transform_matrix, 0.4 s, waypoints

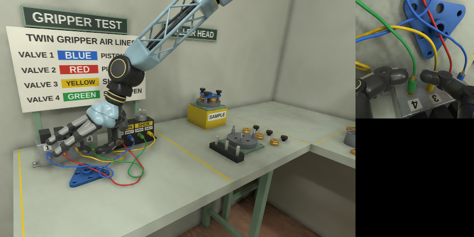R 898 -124 34, 29 30 -91, 35 85 39, 17, tips 0 -22 158, 30 115 164, 0 19 160, -30 119 162. Camera 417 326 369, 37 -87 -33, -91 -41 5
matrix: -0.891 0.349 0.290 0.898 0.430 0.853 0.296 -0.124 -0.143 0.389 -0.910 0.034; gripper: 0.017; thumb: 0.000 -0.022 0.158; index: 0.030 0.115 0.164; middle: 0.000 0.019 0.160; ring: -0.030 0.119 0.162

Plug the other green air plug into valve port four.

matrix: -0.882 0.341 0.324 0.898 0.432 0.860 0.272 -0.123 -0.185 0.380 -0.906 0.031; thumb: 0.000 -0.021 0.158; index: 0.030 0.124 0.158; middle: 0.000 0.018 0.161; ring: -0.030 0.125 0.157
